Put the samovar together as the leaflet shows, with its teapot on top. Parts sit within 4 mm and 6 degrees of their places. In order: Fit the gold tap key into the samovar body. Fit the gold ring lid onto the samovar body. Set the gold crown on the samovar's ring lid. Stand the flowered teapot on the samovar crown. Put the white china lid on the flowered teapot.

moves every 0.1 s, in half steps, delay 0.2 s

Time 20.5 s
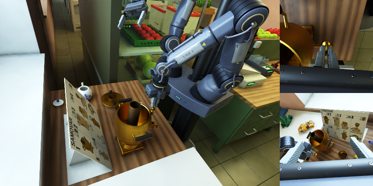C538 R497555449477558422421536550110e581509526 L541634394500600501592500539006e590516384

L509504472
L505502489
hold
hold
hold
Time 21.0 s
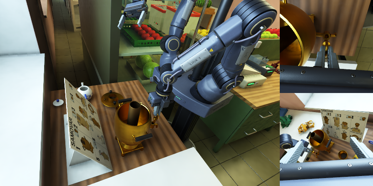C538 R497555449477558422421536550110e581509526 L543636387500600500591500541006e592516382

hold
hold
hold
L501498503
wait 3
L500510507499500497500
L498518513499498497500
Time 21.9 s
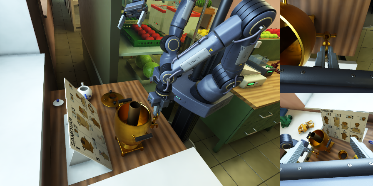C538 R497555449477558422421536550110e581509526 L543636387500600500591500541006e592516382

L498522511
L501520506
L503522502
L502524501
L502528501
